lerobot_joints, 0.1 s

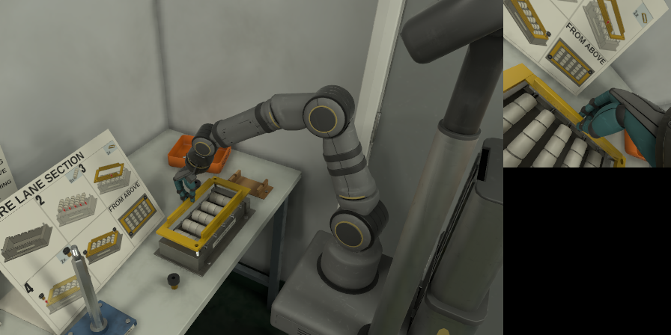R joints 8 17 13 107 -14 33 16, 510 29 861, -21 -2 -98, 98 -5 -21, 2, tips 13 32 104, 21 46 105, 6 47 105. Torso joints 448. Base. Camera -45 705 1582, 39 -72 -58, -87 -49 3
{"j1.pos": 7.6, "j2.pos": 17.2, "j3.pos": 12.6, "j4.pos": 106.6, "j5.pos": -14.1, "j6.pos": 32.6, "j7.pos": 15.9, "grip.pos": 2, "thumb_x.pos": 12.6, "thumb_y.pos": 32.3, "thumb_z.pos": 104.4, "index_x.pos": 20.6, "index_y.pos": 46.0, "index_z.pos": 105.3, "middle_x.pos": 5.7, "middle_y.pos": 47.5, "middle_z.pos": 104.6, "t1.pos": 448.4, "forward.pos": 0.0, "left.pos": 0.0, "turn_left.pos": 0.0}

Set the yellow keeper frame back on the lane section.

{"j1.pos": 7.5, "j2.pos": 17.4, "j3.pos": 12.5, "j4.pos": 106.4, "j5.pos": -14.2, "j6.pos": 33.0, "j7.pos": 16.1, "grip.pos": 0, "thumb_x.pos": 21.0, "thumb_y.pos": 73.3, "thumb_z.pos": 74.4, "index_x.pos": 15.4, "index_y.pos": 25.0, "index_z.pos": 93.9, "middle_x.pos": 4.1, "middle_y.pos": 28.4, "middle_z.pos": 92.3, "t1.pos": 448.5, "forward.pos": 0.0, "left.pos": 0.0, "turn_left.pos": 0.0}
